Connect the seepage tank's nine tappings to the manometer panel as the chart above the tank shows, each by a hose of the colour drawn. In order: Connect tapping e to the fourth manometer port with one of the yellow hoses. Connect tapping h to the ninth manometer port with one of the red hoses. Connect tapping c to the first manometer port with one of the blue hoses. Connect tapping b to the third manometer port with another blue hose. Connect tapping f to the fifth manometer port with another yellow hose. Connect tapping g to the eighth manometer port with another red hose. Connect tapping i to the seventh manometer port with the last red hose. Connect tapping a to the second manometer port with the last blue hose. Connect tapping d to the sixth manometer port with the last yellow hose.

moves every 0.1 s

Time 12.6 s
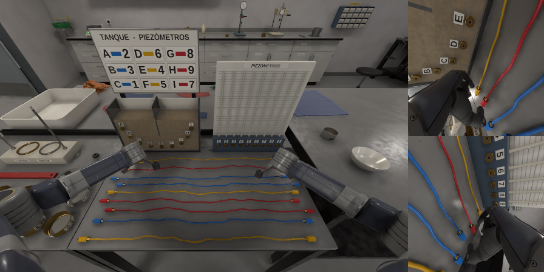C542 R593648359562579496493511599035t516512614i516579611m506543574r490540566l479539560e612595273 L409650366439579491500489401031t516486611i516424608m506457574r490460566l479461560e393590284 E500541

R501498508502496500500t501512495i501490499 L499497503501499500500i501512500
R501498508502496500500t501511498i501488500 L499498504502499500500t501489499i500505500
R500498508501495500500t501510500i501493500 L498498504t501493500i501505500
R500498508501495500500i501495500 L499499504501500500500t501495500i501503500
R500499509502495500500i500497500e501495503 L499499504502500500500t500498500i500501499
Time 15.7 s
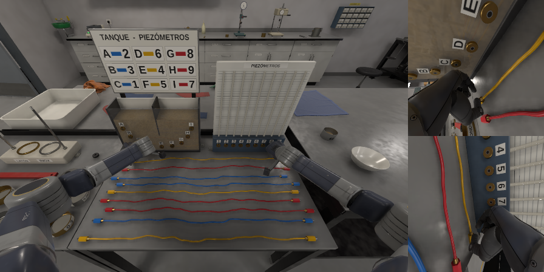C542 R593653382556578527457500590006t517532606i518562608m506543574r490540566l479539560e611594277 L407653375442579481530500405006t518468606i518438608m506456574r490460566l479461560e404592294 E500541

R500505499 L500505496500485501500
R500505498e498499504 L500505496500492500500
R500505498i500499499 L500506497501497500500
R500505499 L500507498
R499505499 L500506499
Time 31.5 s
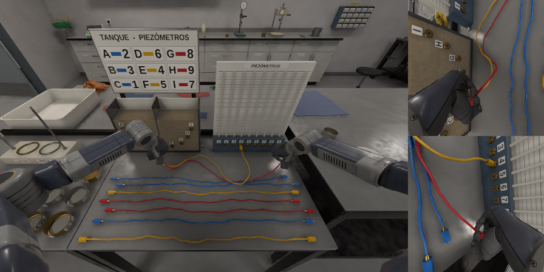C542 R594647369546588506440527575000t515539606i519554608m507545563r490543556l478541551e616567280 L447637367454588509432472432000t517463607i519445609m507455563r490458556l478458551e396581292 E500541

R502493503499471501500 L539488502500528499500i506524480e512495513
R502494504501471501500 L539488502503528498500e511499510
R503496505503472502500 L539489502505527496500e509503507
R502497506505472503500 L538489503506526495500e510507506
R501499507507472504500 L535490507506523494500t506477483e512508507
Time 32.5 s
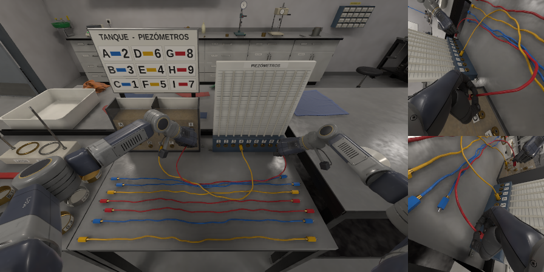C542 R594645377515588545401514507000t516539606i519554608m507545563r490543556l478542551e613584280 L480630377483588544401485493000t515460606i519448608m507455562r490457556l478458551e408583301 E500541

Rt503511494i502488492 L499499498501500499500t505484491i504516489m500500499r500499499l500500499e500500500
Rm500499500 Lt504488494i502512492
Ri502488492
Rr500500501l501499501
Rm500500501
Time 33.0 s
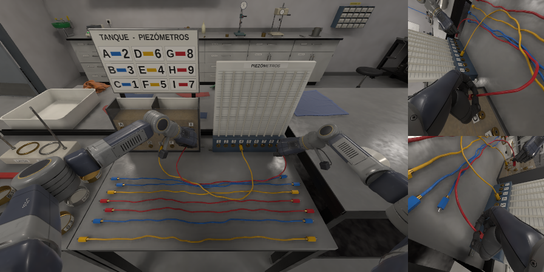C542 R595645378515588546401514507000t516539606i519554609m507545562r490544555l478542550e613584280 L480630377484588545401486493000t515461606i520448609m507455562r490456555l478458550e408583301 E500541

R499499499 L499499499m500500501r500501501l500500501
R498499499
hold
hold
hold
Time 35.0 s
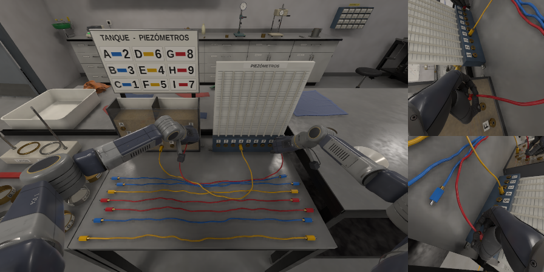C542 R594645384531580552405527515000t516538605i519553608m507545563r490544556l478542551e613583282 L479630384467583545411488457000t516461606i520448608m507455562r490457556l478458551e411583304 E500541

R497501514t504519489i504482487 L495503516t504482489i503517487
R498500513t504521487i504480486 L496502515t505479488i504518486
Rt504523485i504479484 Lt505477486i504520484
Rt505524484i505478483 Lt506475484i505521482
hold
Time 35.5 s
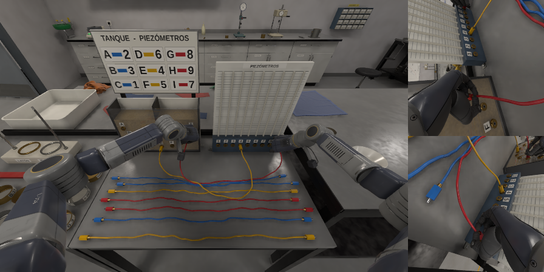C542 R594645387530580552405526515000t517538605i519552607m507545563r490544556l478542551e611583285 L479631386468583546410489457000t516462605i520449607m507455562r490457556l478458551e412583306 E500541

R498500507 L496501509
R499499503 L497500505
R499498500i505479483e504494496 L498499501
R500498498e504494497 L498498499
R500498498e502498497 L498498498t506475484
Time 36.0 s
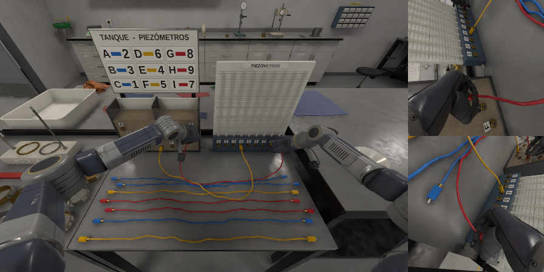C542 R594645384531580552405526515000t517538605i519552608m507545563r490544556l478542551e613582282 L479630384467583546411489457000t516462605i519449608m507455562r490457556l478458551e411583303 E500541

R499497498e500501500 L498498498
Re499500501
hold
hold
Rt505522485i505480484
Rt503516490i503486489m500499503r500499501l500499501 Lt505482489i504515487m500501503r500501502l500501501
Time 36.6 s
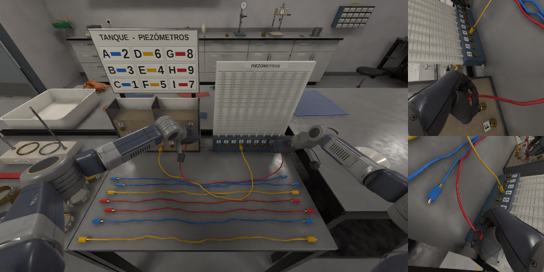C542 R594645384530580552405526515000t516538606i519553608m507545563r490544556l478542551e613582281 L479630383467583546411488457000t515461606i519449608m507455562r490457556l478458551e411583303 E500541

Rt502504497i501499496m500499504r500497504l500499503 Lt503496497i501501496m500501506r500501504l501501503
Rt501494501i499508500m499499509r500498506l501497506 Lt502506501i499491499m500502508r500503507l501502507
R499499498t501493501i498510500m499501507l501498507 Lt502508502i498489499r500502508l500502505
Rt501491502i498509500m500500506r500500503 Lt503510503i498489500m499500506l500501502
Rt500496500i499504500m500499503r500500502 Lt502506501r500500502l500500502
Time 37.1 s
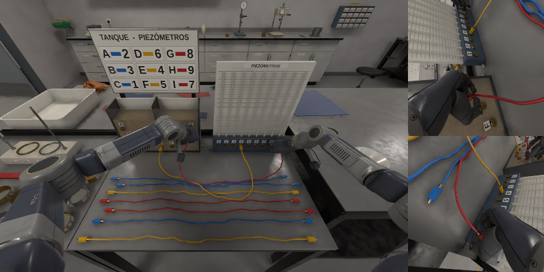C542 R594645383530580552405526515006t517532606i518562608m506544572r490541562l479539558e613582280 L479630383467583546411489457006t517468607i518438607m507457571r490460565l478461557e411583303 E500541

Rt500499500m500500502r500500502 Lt500501499i500499500r500500501
R499498499t500501500i500499500m500500501r500500502l500500501 L500498498i500502500m500500501l501501502
R497492495m500500501r500500502 L499490493l500500501
R496486491500501500500 L496481488500499500500t500499500l500500501e493490499
R495483488498505500500r500499501 L483483483500496500500l500500501e483491492
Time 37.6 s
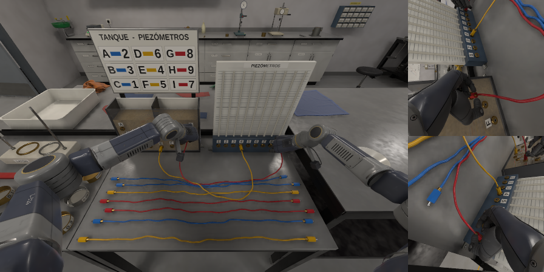C542 R594642382531580552405526516007t517531607i518563608m506543574r490541565l478539560e615580278 L479626381467583545411489456007t517469606i518437607m506456574r490460566l479461559e409580302 E500541

R494484486497510500500r500499501 L467491480500493500500e474496483
R493489484496517500500 L454503480501490500500
R493495482494522500500 L448513481501488500500
R494498481495524501500e503475499 L448517481501487500500
R495500481497525502500e501476501 L448518481501486500500
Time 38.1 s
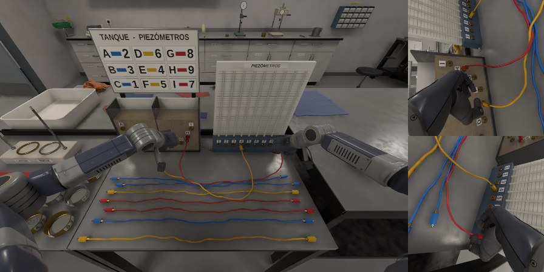C542 R592638374543583535413529540007t517532607i518563608m506543574r490540566l478539560e618568276 L457627371460582541419490442006t518468606i518437607m506456574r490460566l479461560e393584287 E500541

R496503481500525503500e502482499 L449518481501486500500
R496504480503525503500 L449518481502487500500
R495505480505525502500 L448518481503487500500e485515461
R495506481508525501500 L449518481503487500500e488514461
R495509482510524500500 L450518482503487500500e492515461
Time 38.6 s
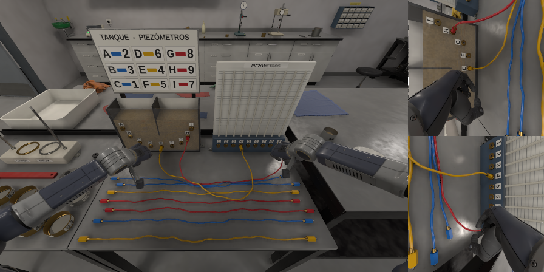C542 R590640361553584515444521580007t517532607i518563608m506543574r490540566l478539560e620563274 L425639360450581531439493421006t518468606i518437607m506456574r490460566l479461560e383593265 E500541

R496511483512523499500 L452518483504487500500e496516462
R497512485513521498500 L458516484504487501500
R497513487512519498500 L466515487504488501500
R498514491510514498500 L477514491503492501500
R498514494506509498500 L486513494502495501500
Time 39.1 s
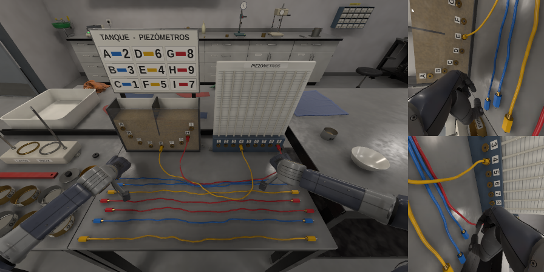C542 R588647354559580512477502597007t517532607i518563608m506543574r490540566l478539560e619581271 L404648352444579526458499409006t518468606i518437607m506456574r490460566l479461560e384602248 E500541

R499509497 L493508497
R500503498501501499500 L498502499500499500500
hold
hold
hold
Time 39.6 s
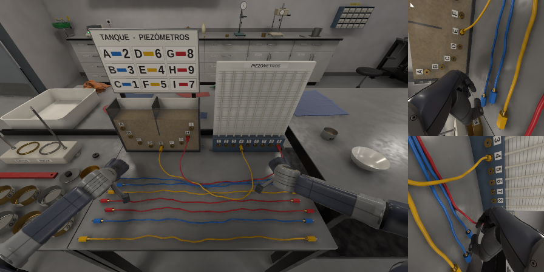C542 R588650353561578512481500598007t517532607i518563608m506543574r490540566l478539560e618585271 L402650352443578525460500408006t518468606i518437607m506456574r490460566l479461560e384604246 E500541

hold
R501500500
hold
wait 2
R500506499 L501506499
R500513499500500501500 L501513499500501499500
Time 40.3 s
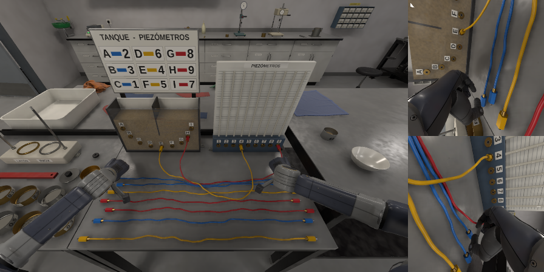C542 R588651353561578512481500598007t517532607i518563608m506543574r490540566l478539560e618585271 L403651352443578525460500408006t518468606i518437607m506456574r490460566l479461560e385604247 E500541

R500515500 L501515499
R501513499 L500513498
R500509499 L500508499
R500504499i500499500 L500504499
hold
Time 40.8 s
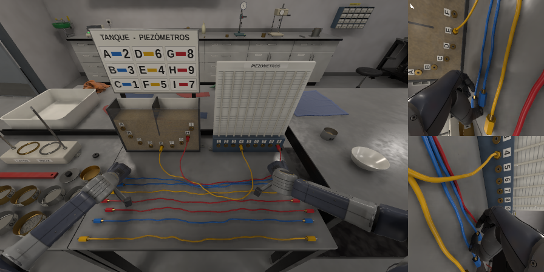C542 R588657354560579512481499598007t517532606i518563608m506543574r490540566l478539560e617589271 L403657352444579525459500409006t517468606i518437607m506456574r490460566l479461560e387607246 E500541

Lt501497499i501503499m500500499r500500499l500500499
Ri500498500 Lt501495498i501506498m500500497r500500497l500500497
Lt501493497i501507497l501500497
Rt501500500 Lt501495498i501505498m500500497r500500497
Lt500498500i500502500m500500497r500500497l501499497
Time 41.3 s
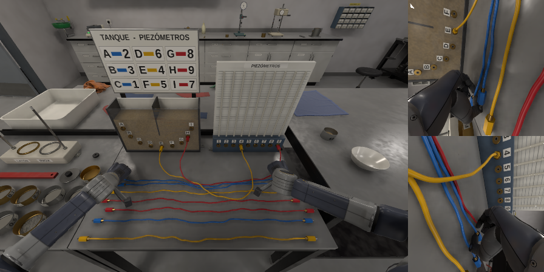C542 R588657354560579512481499598007t517531606i518563608m506543574r490540566l478539560e617589271 L403657352444579525459500409000t518463604i519443605m506457571r490460563l479461557e387607246 E500541

Lt500501501i500499502m500500497
Lt500504503i499497503m500500497r500500497
Ri500498500 Lt500503502m500500499r499499500
Li499498502m500500502r499499502l500500502
Lm500500504r500499503l500500503
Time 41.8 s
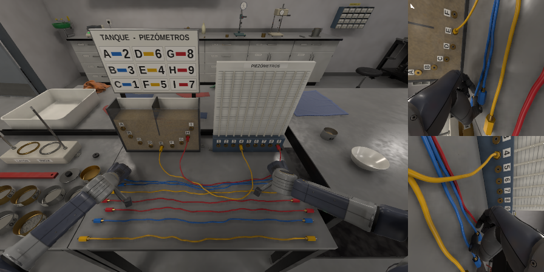C542 R588657354560579512481499598007t517531606i518563608m506543574r490540566l478539560e617589271 L403657352444579525459500409000t517464605i518442606m506457568r490460561l479460555e387607246 E500541

R500502498499501500500t501504500i501495500 Lt500499500i500501500m500500504r500500503l500501503
Rt500505500 Lt501491496i501508497m500500501r500500501l500500501
R500503498499500500500i501495500 Lt502483491i503515492m500500498r500500498l500500498
Ri500500499 Lt503478486i504519487m500500497
Li504518488m500500497r500500497
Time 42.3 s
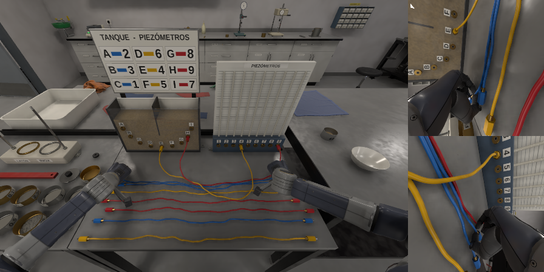C542 R588657354560579512482499598001t517536606i518561608m506543574r490540566l478539560e617589271 L403657352444579525459500409000t518459604i519445605m506457569r490459562l479460556e387607246 E500541

Rt500501500 Li504518488m500500497r500500497l501499498
R500502498t501500498i501495498 Lt503483490i503516491m500500497l501499498
Rt502509494i503486494m500500497r500501498l501501498 Lt503486491i503514492m500500497r500499498l500499498
Rt503518488i505479488r500500497 Lt502488493i502512494m500499498
Rt503519487i505479486m500500497r500500497l501501497 Lt502490494i502510495m500499500r499499499
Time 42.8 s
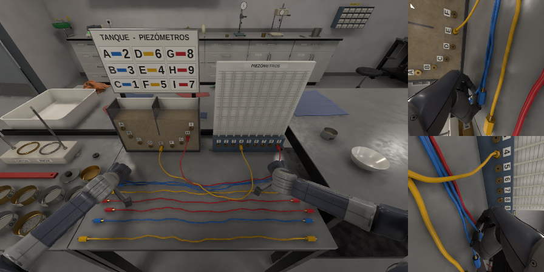C542 R588657354560579512482499598000t518539604i519559607m506543572r490541564l479540558e617589271 L403657352444579525459500409000t518459604i519446606m506456565r490459558l479459553e386607246 E500541

R499501497t503519488i504479486m500500497r500500497 L500500499t502490495i502510496r499499500
R498492497498498500500m500500497r500500497l501500498 L502493500499500500500i502510495m500500502l500500501
R494482498496495501500t503520486i505478485m500500497r500500497l500500498e505482503 L504485501498502500500t502489493i502511494r500500501
R487472501492488503500t503520486i505479485m500500497r500500497l500500498e507466507 L506481504496507499500t502489493i502511494
R477467504488481505500t502517489i504482488m500500497l500500498 L508481507492512498500t502492496i502508496m500500499r500500499l501500499
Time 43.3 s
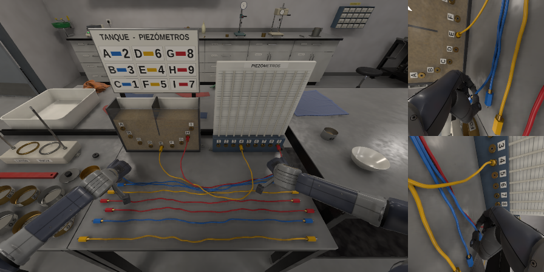C542 R585650354557581512472506596000t518539605i518558608m506543568r490540560l479540555e619581272 L405652353446580525455497411000t518459605i520446607m506456566r490458559l478459554e383601248 E500541

R460473509486477506500t501513493i503485492m500500497r500501497l500501498 L509483510489517498500t501495498i500505498
R445483514486476505500t501514492i503484491m500500497l500501498 L511485512487522498500t500497499i499502499m500500501r500500501l501500500
R439489516487475503500t502517489i504482488m500500497r500501498l500501498e475479541 L511488514488524499500i499503499m500500502l500501502
R439491516489474502500t502520487i504480486m500501498r500501498l500501498e471487539 L511488516490524499500m500500503r500501503l500501503
R439492515493474501500t503521486i504480485e469495535 L512489515492525499500m500500503
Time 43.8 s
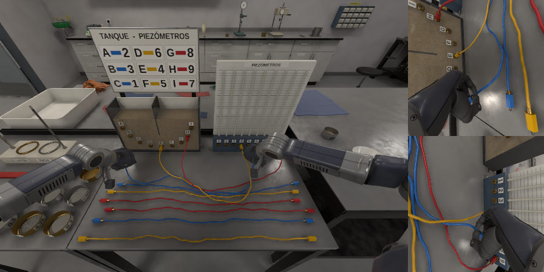C542 R556640361546588514431524569000t518540605i519555608m506544563r490541557l478541552e609566290 L411644360457587526424481438000t517460606i519446608m506456567r490459560l478460555e378577264 E500541

R440495514496473501500t503523483i505478483m500501499r500501499e468502531 L512489515496527499500r500500502
R442500513500472502500r499502499e471508525 L512491515499527498500m500500502l501500501
R446505513504472503500e476514518 L511493516501526497500r500500501
R457509514506473505500t503522484e482522511 L511495517503523496500
R469509516507475507500 L509495518503519496500
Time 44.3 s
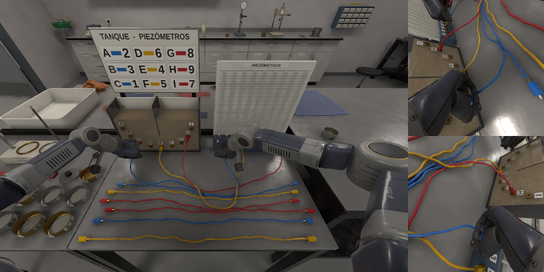C542 R527641369532589533407522529000t518540605i519555608m506545562r490543555l478542551e595571302 L417640369475588540404482478000t517460606i519446608m506456570r490459562l479460556e383580274 E500541

R483509516506482506500 L506499517502512498500r500500501l500500501
R494507515503489503500 L504501515501506499500
R499504509501495502500 L502501509
R501501502501499501500
R501499499t503521485i505479485 Lr500500499l500500499
